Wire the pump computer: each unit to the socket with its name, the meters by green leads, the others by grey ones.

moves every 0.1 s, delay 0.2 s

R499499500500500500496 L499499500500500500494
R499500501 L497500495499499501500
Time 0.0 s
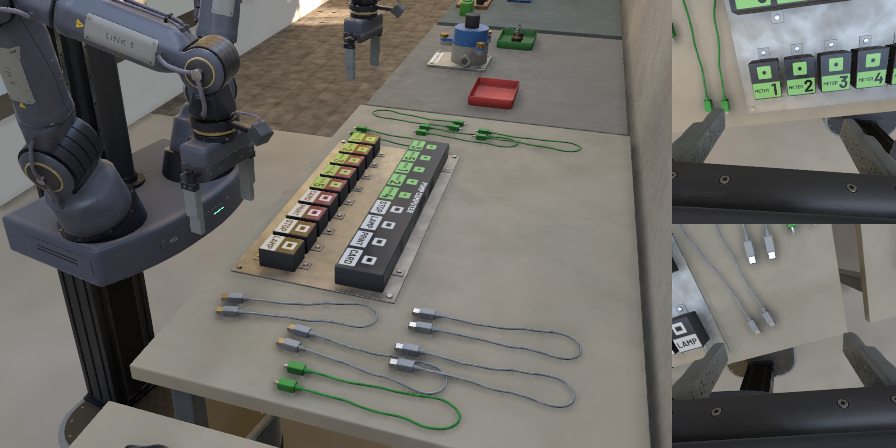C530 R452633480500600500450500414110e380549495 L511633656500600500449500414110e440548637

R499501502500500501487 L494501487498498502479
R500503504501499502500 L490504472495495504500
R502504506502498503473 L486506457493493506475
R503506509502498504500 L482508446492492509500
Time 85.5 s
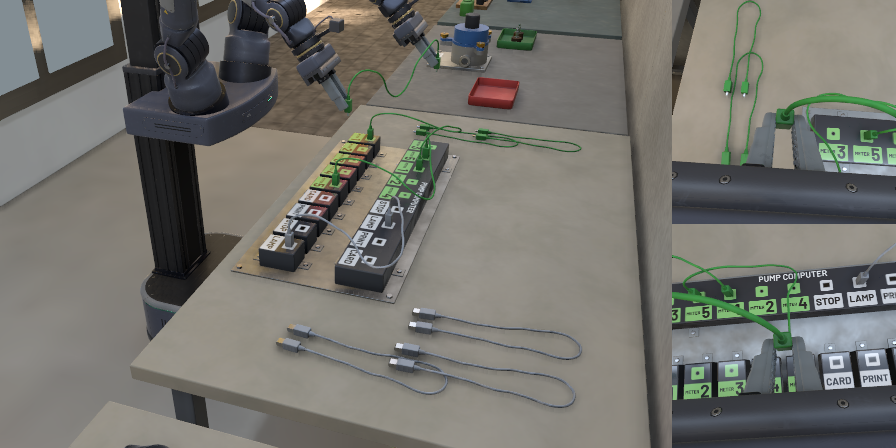C530 R501636603554582481467500406015e408552649 L559635678561577480467501405015e470564742

R500498503 L500499502
R500498504 L500499503
L500499503
hold
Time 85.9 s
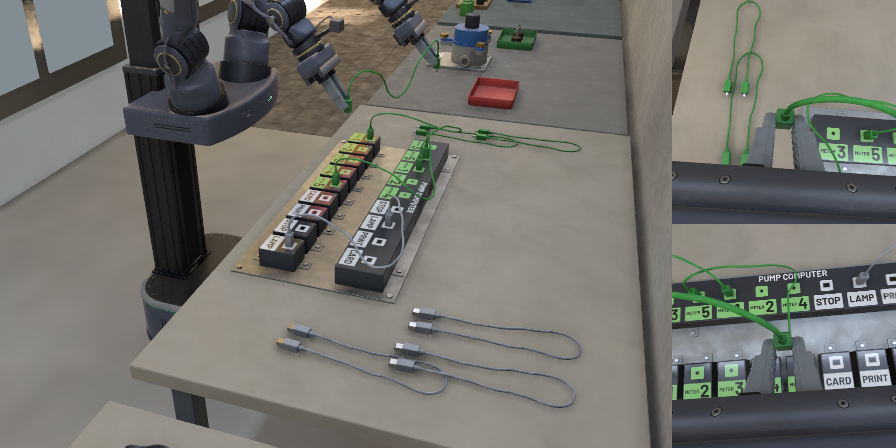C530 R501636603554582481467500405015e408552649 L559635678561577480467501406015e470564742

hold
R501503506 L495506495499501500500
R502508512 L490514487499502500500
R503517521500500499500 L483526476500505500500
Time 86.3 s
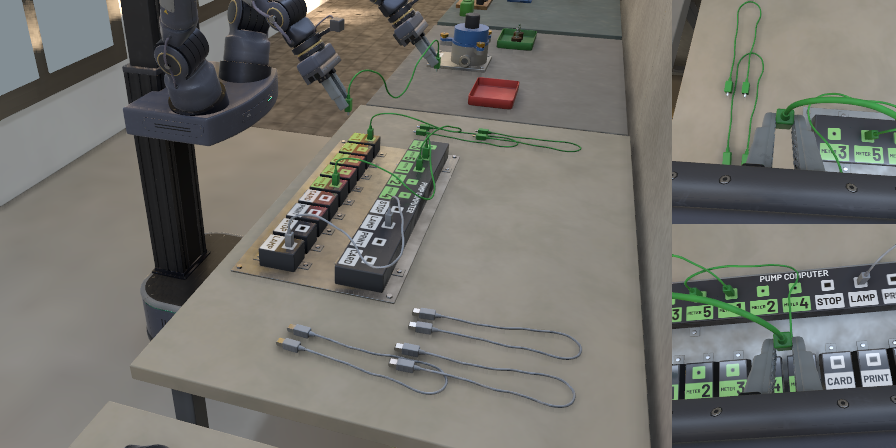C530 R501635604554582481467500405015e408552649 L559635679561577479467501406015e470564742

R503524529 L478535466499507499500
R504529536 L476543462499509499500
R505533540 L477546463499509500500
R506536538 L484548471499508500500
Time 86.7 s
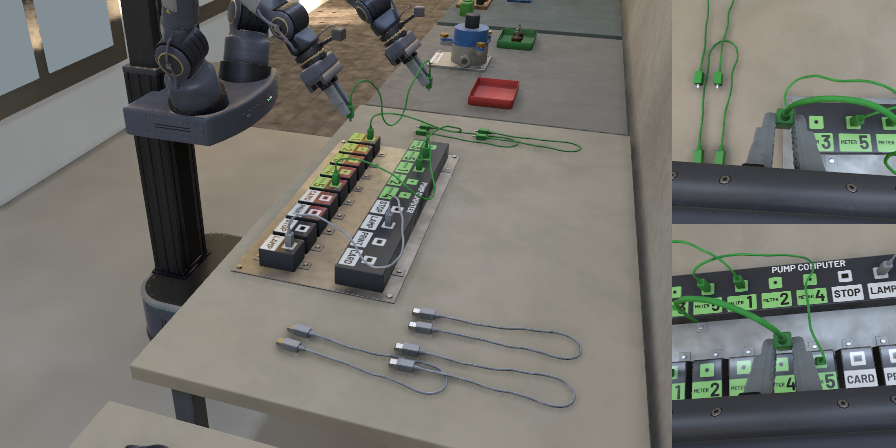C530 R503644613555582481467500405015e410552650 L552647667559576474460500408015e469568735

R505536533501500500500 L492547479499507500500
R503537526 L501540485499505500500
R502537519 L509528490499503500500
R501533512 L514514493
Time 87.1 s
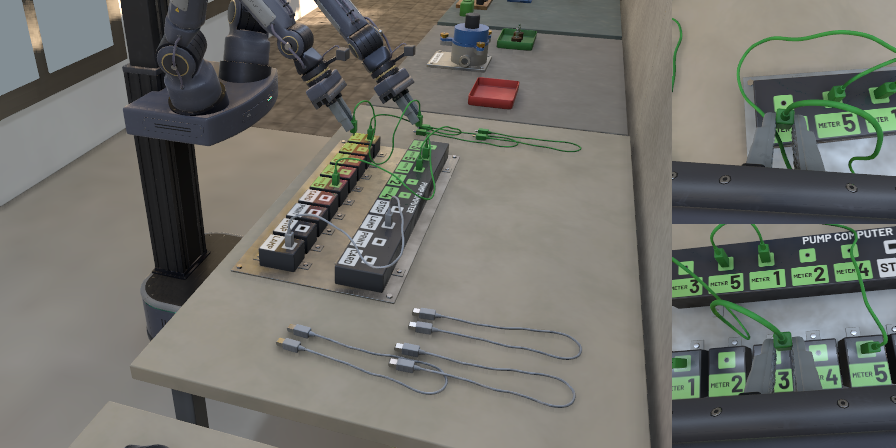C530 R505659627555582482467501405015e420553654 L547667655556576467450500413015e470578724

R500526508 L517505495
R499516504 L514500496
R499509502 L509499498
L504499500
